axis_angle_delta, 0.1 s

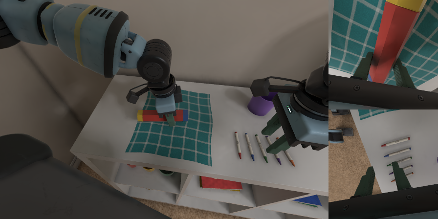R 459 -135 896, 1 -1 -100, 98 21 0, 37. L 487 121 818, 9 -18 -98, 90 43 0, 42. Base. Camera 216 30 1200, 59 25 -77, 39 -92 0

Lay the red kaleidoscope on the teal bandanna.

right position: 0.0 0.0 0.0; rotation: 0.47 -0.27 0.84 0.2
left position: 0.6 -2.5 -0.7; rotation: 0.00 0.00 -1.00 8.0; gripper: 3.6
base: 0.0 0.0 0.0
